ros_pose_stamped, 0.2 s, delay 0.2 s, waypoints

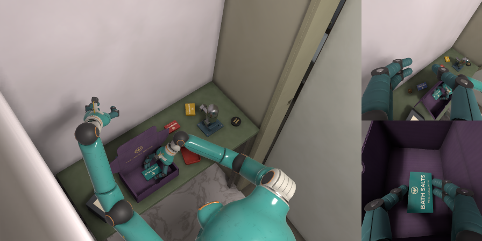R 529 -69 29, 20 62 -76, 98 -16 13, 50, tips 0 -38 145, 12 28 146, -12 31 147. L 666 15 504, 50 -63 -59, -78 -63 0, 40, tips 0 29 146, 12 -27 147, -12 -27 147. Base. Camera -45 416 1660, 34 -41 -85, -73 -68 3
right_pose: {position: {x: 0.5291, y: -0.0688, z: 0.0292}, orientation: {x: -0.698, y: -0.626, z: -0.302, w: 0.175}}
right_gripper: {position: 0.0504}
right_thumb: {thumb_x: 0.0000, thumb_y: -0.0377, thumb_z: 0.1450}
right_index: {index_x: 0.0115, index_y: 0.0283, index_z: 0.1463}
right_middle: {middle_x: -0.0115, middle_y: 0.0313, middle_z: 0.1467}
left_pose: {position: {x: 0.6657, y: 0.0149, z: 0.5037}, orientation: {x: 0.804, y: -0.385, z: 0.409, w: 0.198}}
left_gripper: {position: 0.0397}
left_thumb: {thumb_x: 0.0000, thumb_y: 0.0295, thumb_z: 0.1457}
left_index: {index_x: 0.0115, index_y: -0.0273, index_z: 0.1469}
left_middle: {middle_x: -0.0115, middle_y: -0.0273, middle_z: 0.1469}
base: {forward: 0.0000, left: 0.0000, turn_left: 0.000}

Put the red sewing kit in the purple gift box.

right_pose: {position: {x: 0.5292, y: -0.0689, z: 0.0480}, orientation: {x: -0.698, y: -0.626, z: -0.302, w: 0.175}}
right_gripper: {position: 0.0849}
right_thumb: {thumb_x: 0.0000, thumb_y: -0.0527, thumb_z: 0.1451}
right_index: {index_x: 0.0115, index_y: 0.0494, index_z: 0.1463}
right_middle: {middle_x: -0.0115, middle_y: 0.0504, middle_z: 0.1467}
left_pose: {position: {x: 0.6653, y: 0.0141, z: 0.5033}, orientation: {x: 0.805, y: -0.382, z: 0.408, w: 0.198}}
left_thumb: {thumb_x: 0.0000, thumb_y: 0.0295, thumb_z: 0.1459}
left_index: {index_x: 0.0115, index_y: -0.0276, index_z: 0.1470}
left_middle: {middle_x: -0.0115, middle_y: -0.0276, middle_z: 0.1470}
base: {forward: -0.0002, left: 0.0000, turn_left: 0.000}
